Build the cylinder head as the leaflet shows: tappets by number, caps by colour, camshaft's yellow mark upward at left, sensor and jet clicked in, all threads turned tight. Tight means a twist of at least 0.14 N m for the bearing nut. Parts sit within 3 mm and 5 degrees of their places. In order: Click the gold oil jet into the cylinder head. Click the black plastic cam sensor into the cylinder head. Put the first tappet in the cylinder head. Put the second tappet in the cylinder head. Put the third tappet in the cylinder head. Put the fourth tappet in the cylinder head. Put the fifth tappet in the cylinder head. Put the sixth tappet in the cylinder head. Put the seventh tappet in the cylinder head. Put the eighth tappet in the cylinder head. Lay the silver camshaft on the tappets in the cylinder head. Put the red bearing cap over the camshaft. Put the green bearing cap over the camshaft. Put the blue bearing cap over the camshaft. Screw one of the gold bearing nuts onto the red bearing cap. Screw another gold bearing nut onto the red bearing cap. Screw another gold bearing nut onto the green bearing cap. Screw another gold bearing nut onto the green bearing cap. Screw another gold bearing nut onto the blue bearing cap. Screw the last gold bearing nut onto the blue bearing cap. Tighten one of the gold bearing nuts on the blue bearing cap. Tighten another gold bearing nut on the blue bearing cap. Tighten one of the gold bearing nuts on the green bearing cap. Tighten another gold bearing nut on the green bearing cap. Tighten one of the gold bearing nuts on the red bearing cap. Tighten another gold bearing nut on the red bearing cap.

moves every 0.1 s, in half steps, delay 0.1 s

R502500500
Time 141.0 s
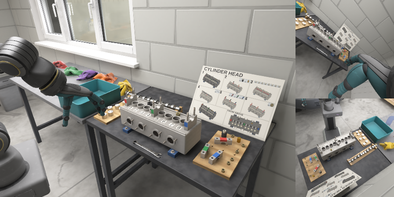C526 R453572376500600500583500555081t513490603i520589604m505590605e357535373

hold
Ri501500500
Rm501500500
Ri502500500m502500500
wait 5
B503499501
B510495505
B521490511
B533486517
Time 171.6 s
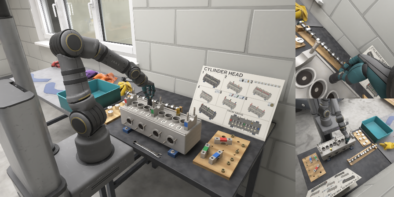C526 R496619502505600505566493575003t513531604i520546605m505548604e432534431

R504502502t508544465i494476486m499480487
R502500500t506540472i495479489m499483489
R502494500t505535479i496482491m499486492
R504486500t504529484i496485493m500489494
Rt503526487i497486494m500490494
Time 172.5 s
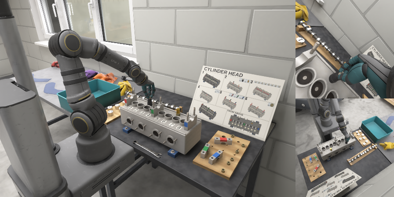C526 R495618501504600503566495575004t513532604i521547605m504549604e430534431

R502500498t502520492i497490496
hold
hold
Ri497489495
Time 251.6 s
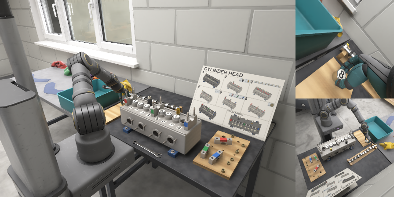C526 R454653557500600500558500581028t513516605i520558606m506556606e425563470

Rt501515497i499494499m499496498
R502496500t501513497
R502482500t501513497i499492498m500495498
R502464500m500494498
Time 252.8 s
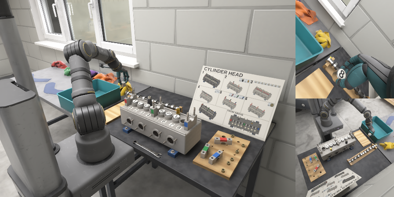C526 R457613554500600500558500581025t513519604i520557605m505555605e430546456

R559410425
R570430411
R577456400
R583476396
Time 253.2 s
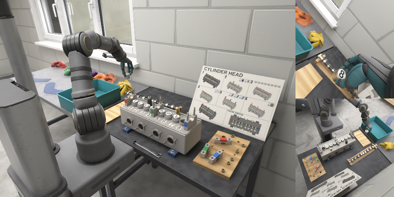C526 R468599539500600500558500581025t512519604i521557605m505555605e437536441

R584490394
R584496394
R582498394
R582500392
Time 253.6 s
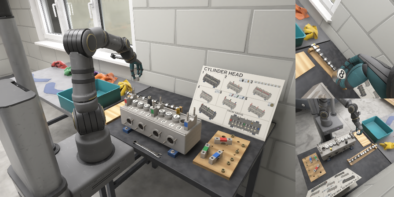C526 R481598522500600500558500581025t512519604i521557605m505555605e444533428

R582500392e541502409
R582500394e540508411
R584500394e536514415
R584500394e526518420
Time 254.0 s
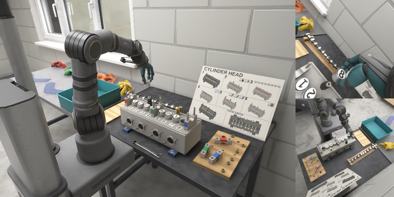C526 R498598500500600500558500581025t512519604i521557605m505555605e453533408

R584498394e520522422
R582498394e519524426
R582498394t503518495i498490497e517526431
R582500394e517530437
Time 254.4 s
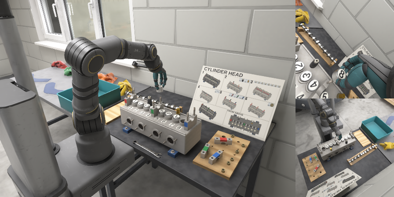C526 R513598480500600500558500581025t513519604i520557605m505555605e456538394

R583506396e518532441
R583514398e518534447
R575538406e521532456
R564564419e524530466
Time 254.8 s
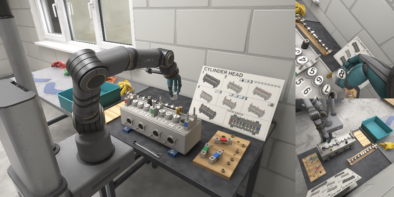C526 R528601461499600500558500581025t514519604i520557605m505555605e460544384

R544584445e524522478
R526586468e523516490
R511568487500502498500e518508499
R504546496
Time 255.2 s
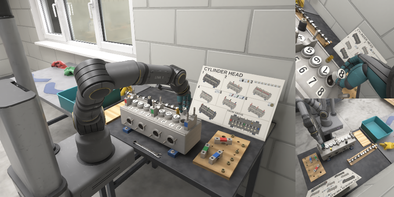C526 R534614453499600500558500581025t514519604i520557605m505555605e464547381

R502524500t501517496
R500514502
R502508502
R500504502
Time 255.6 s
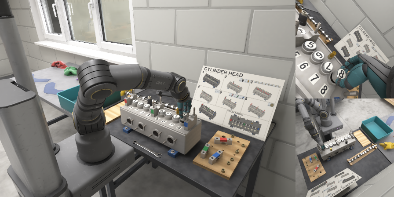C526 R534619453500600500559500581025t513519605i520557605m505555605e465548381

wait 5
R500500502
hold
hold
R502502502
R504504502
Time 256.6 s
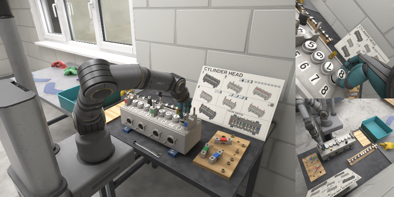C526 R534620453500600500559500581025t513519605i520557605m505555605e466547381

R506508500
R504510500
R502510500
R502510502
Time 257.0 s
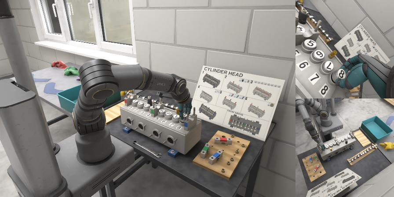C526 R535621453500600500559500581025t513519605i520557605m505555605e467548382

R502510500
R502512500
R500514502
R500512502
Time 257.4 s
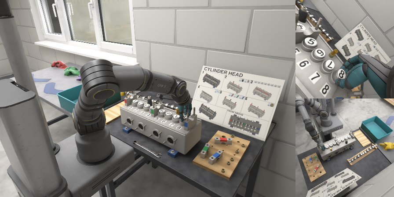C526 R535623453500600500559500581025t513519605i520557605m505555605e467548382

R500508500
hold
hold
Rt500518495m500495498
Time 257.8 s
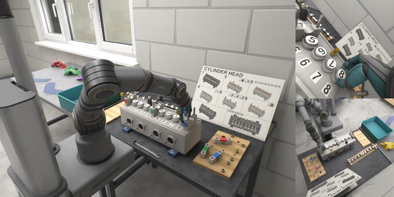C526 R535625453500600500559500581025t513519605i520557605m505555605e468548382

hold
hold
R500500502t503530489i498483495m500488495e499494510
Rt507545476i497475490m499479490e492480525
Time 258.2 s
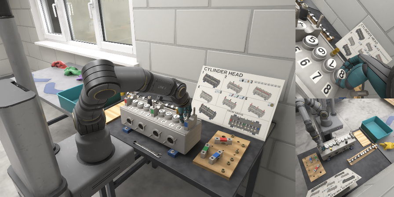C526 R535625453500600500559500581025t512519604i520557605m505556605e468548382

Rt508549469i496471487m498476487e487470539
Rt509549468i497470485m499475486e485466545
Rm500475486e485470547
Ri497469485e487472545
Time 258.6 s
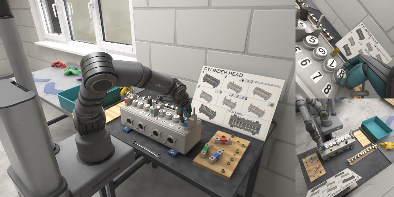C526 R535625453500600500559500581023t512521604i520557606m505555605e465542390

Rt505538482i496478491m500482491e489478541
Rt502512497i498493498m500494498
Rt501499500i500501500m499500500
Rt501499500i501502500m498501500
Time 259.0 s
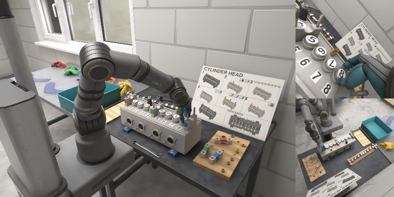C526 R535625453500600500559500581024t511520604i519557606m507555605e464539394

R502496500t501499500i500502500m499502500
R502482500i500502500m500503500
R500462502t501496500i500505500m500506500
R498430506t501491500i500510500m500511500
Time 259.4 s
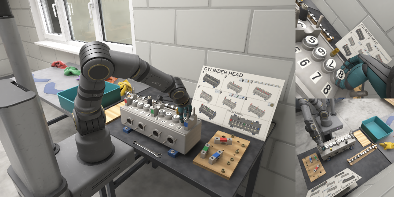C526 R535623453500600500559500581030t512517604i520560606m505558606e462539395

R495404514t500492500
R488388531t500495500
R478394554t500499500i500501500
R466422583m501501500
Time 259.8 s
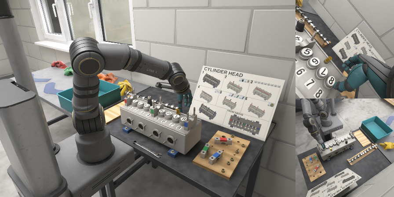C526 R534608456500600500559500581047t513510605i520569606m505568606e456536398

R458458605
R453496618500502502500
R451522620
R451540618
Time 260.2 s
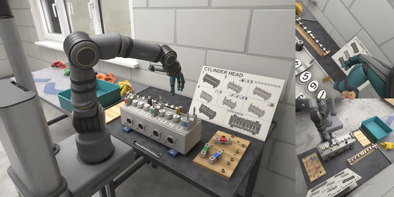C526 R526599475500600500560500580047t513510605i520569606m506569606e451533410

R451548618
R452550616
R452550614
R454550614
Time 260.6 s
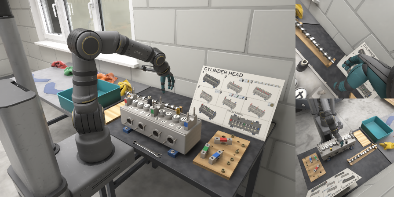C526 R517606494499600500560501580047t513510605i520569606m506569606e448532424

R454552614
R454550614502502500500
R452550614
R452550614
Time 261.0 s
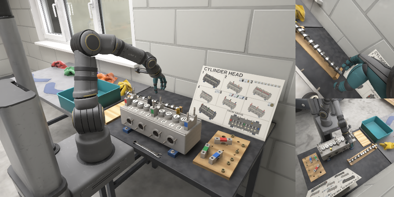C526 R509616515500600499560501580047t513510605i520569606m506569606e444537443

R452550614
R452550614
R452548614
R452548616
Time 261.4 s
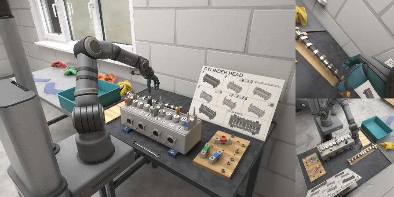C526 R499626539500600500561501580047t513510605i520569606m506569606e439550463

R456548610
R463554591500502500500
R473554568
R487546537
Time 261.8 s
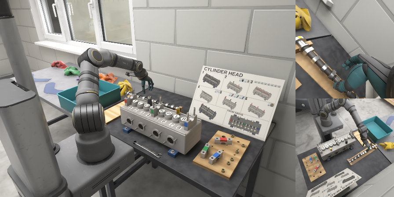C526 R491635556499600499561501579047t513510605i520569606m506569606e437561472

R495532514
R502520502
R502510498
hold
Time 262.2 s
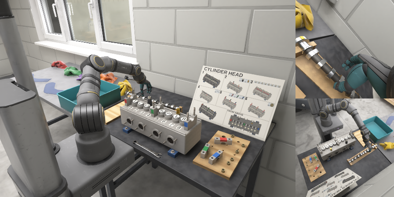C526 R489642561500600499561501579047t513510605i520569606m506569606e437568476

R502500498
hold
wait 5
R502498496
hold
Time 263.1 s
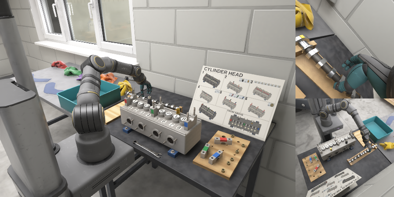C526 R489643561500600500561501579047t513510605i520569606m506569606e437568476

hold
R502500500
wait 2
R502504498
R502514498
R502532500
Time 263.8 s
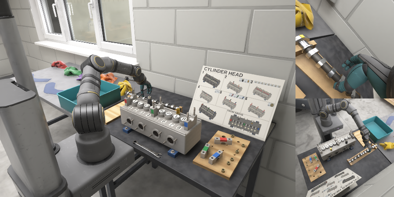C526 R489643560500600500561501579047t513510605i520569606m506569606e437568476

R502550500
R502554500
R502548498502498500500
R502534498
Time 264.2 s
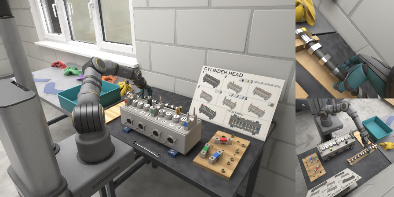C526 R489651560500600499561501579047t513510605i520569606m506569606e438572478

R502520498
R502510500
hold
hold
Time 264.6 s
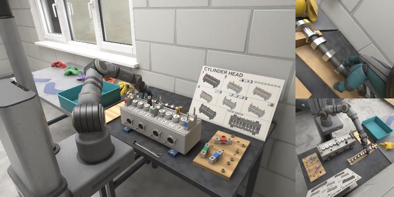C526 R490656560500600500561500580047t513510605i520569606m506569606e439573478

hold
R500498498t500504500i500497500m500496500
Rt500505500i500495500m500494500
Rt500505500
Rt500505500i500494500m500494500
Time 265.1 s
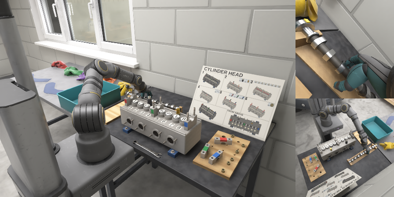C526 R489656560500600500561500580040t513513605i520565606m506565606e439573478

Rt500504500i500494500m500494500
Rt500504500i500494500m500494500
Rt500504500i500493500m500494500
Rt500504500i500493500m500494500
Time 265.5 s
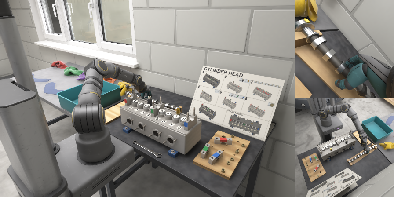C526 R490656560500600500561500580030t513517605i520560606m506558606e439573478

Rt500505500i500497500m500494500
Rt500505500i500499499m500494499
Rt500505500m500494499
R500498500t500505500m500499500
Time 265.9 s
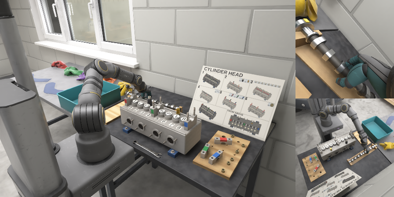C526 R490656560500600500561500579018t513523605i519555605m506551606e439573478

Rt500505500
Rt500505499
Rt499505500
Rt499505500m500499499
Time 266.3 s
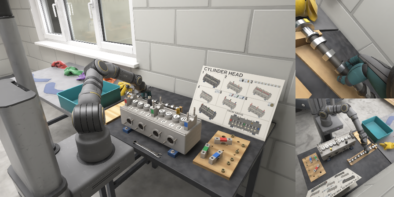C526 R490656560500600500561500579013t513528605i519555605m506551606e439573478

hold
Rt500505500
Rt500501499m500498499
Rt503522490i499490497m499488495
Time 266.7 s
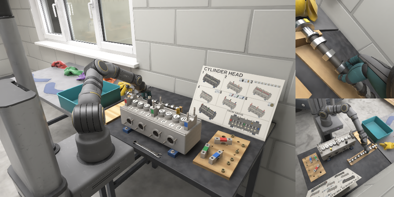C526 R490656560500600500561500579009t512532605i519555605m506551606e439573478

Rt506537475i498480492m498479488
Rt509543463i497474487m498475483
R502490502500500498500t508539467i497477489m498479486
R502480500496502494500t507536470m499482489
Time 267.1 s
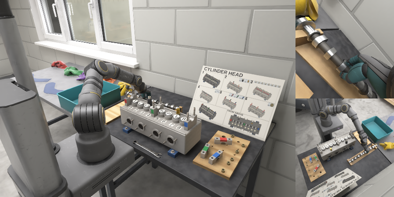C526 R489657560499600500561501579000t514540601i519550603m505544602e439574478

R502474498493504490500m499483490
R500470498491506487500m499483489
R500468498491506485500
R500468498491506485500
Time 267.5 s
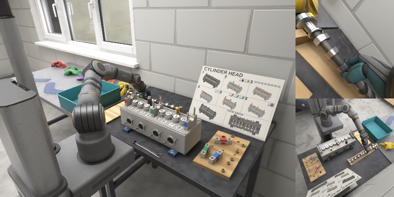C526 R490655560504600495562501578000t513541601i518549603m505544602e436576479

R500470496489506487500
R498460496489506487500
R498460496489506485500
R498462498489506485500
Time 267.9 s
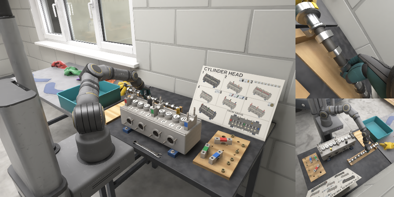C526 R490651560511599488566502575000t513541601i518548602m505544603e431579479

R498470496489506485500t506534472i499481491m498482488
R498470498489506485500
R498470496489506483500
R498470496487506483500
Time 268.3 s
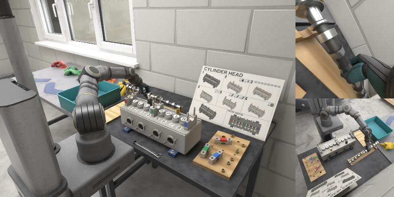C526 R489647560518596481569501572000t512541601i517548602m506545603e429582480

R498474494489506485500
R498478496491502489500
R498484496495500492500
hold
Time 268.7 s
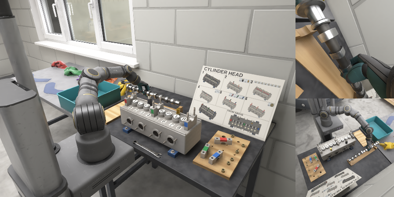C526 R489645559524594475571501570000t512541601i517548602m506545603e429584480

hold
B499499500
B492493500
B483484500
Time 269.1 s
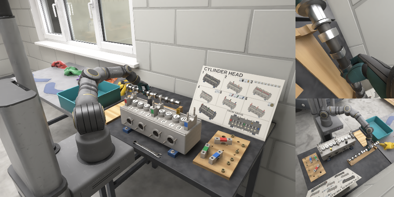C526 R489645559524594475571501571000t512541601i517548602m506545603e428584480

B476478500
Rt509535469i499482491 B479480500
B489489500
hold
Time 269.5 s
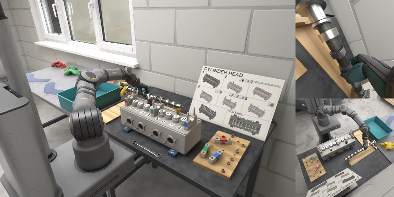C526 R490644546524594475571500570000t513542600i518548602m506545603e429584468

hold
hold
hold
R500486496500500494500
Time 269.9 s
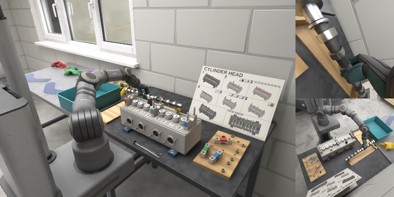C526 R490645547524594475571501571000t513542600i519547602m506546603e429584469

hold
hold
R500486498
hold
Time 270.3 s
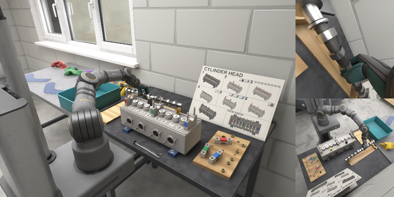C526 R490645547525593475571500571000t513542600i519547602m506546603e429585469

hold
R498478496
R499466490
R500448476
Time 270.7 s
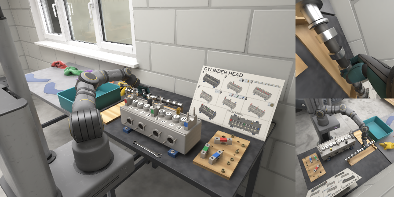C526 R490645547525593475571500571000t513542600i519547602m506546603e429585469

R503434458
R505420435500502496500
R506414417
R507414403498504496500
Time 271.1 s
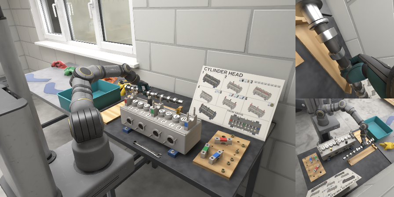C526 R491634539525593475571499570000t513542600i519547602m506546603e422572463

R507416399
R509416399
R509416399498502496500
R509414399e475440430
